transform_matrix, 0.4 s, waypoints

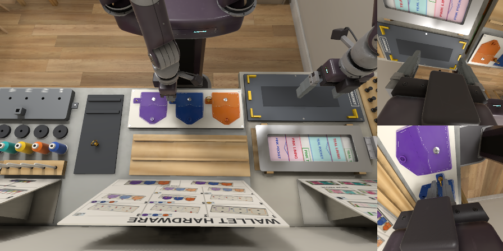R 332 -26 63, 0 -1 -100, -100 3 0, 16. L 378 412 177, 0 0 -100, 0 -100 0, 94. Base. Camera 654 41 682, -32 -1 -95, -1 100 0
right matrix: -0.027 -1.000 -0.003 0.332 -1.000 0.027 -0.006 -0.026 0.006 0.003 -1.000 0.063; gripper: 0.016
left matrix: 1.000 0.000 -0.002 0.378 0.000 -1.000 -0.002 0.412 -0.002 0.002 -1.000 0.177; gripper: 0.094
base: 0.000 0.000 0.000

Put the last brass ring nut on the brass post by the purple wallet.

right matrix: 0.334 -0.942 -0.001 0.414 -0.942 -0.334 -0.003 -0.151 0.003 0.002 -1.000 0.070
left matrix: 1.000 0.000 -0.001 0.379 0.000 -1.000 -0.001 0.412 -0.001 0.001 -1.000 0.177
